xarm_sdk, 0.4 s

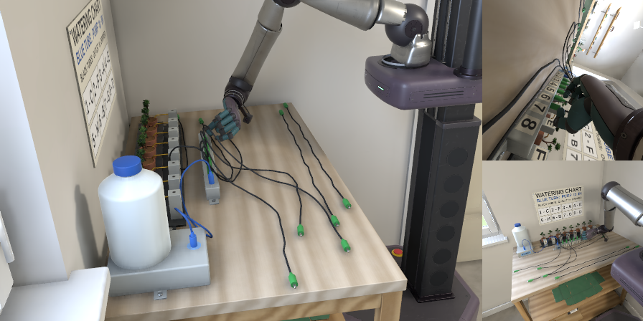R 628 27 917, 83 42 -37, -45 89 1, 13, tips 18 27 106, 17 66 107, 7 43 73, -10 41 63, -22 40 57. Base. Camera 682 1354 1493, -9 -89 -44, -99 13 -5
arm.set_servo_cartesian([627.7, 27.2, 916.8, 178.9, 68.1, -154.0])
arm.set_gripper_position(112)
arm.move_thumb(17.6, 27.0, 106.5)
arm.move_index(17.4, 66.1, 107.4)
arm.move_middle(6.6, 43.3, 72.8)
arm.move_ring(-9.9, 41.1, 63.2)
arm.move_little(-22.0, 40.1, 56.7)
base.move(0.0, 0.0, 0.0)

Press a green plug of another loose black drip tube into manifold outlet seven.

arm.set_servo_cartesian([624.2, 25.3, 920.1, 179.0, 68.1, -153.9])
arm.set_gripper_position(99)
arm.move_thumb(17.0, 28.0, 106.4)
arm.move_index(17.7, 65.4, 107.6)
arm.move_middle(6.6, 43.5, 73.1)
arm.move_ring(-9.8, 40.0, 65.9)
arm.move_little(-20.9, 39.8, 58.8)
base.move(0.0, -0.1, 0.0)
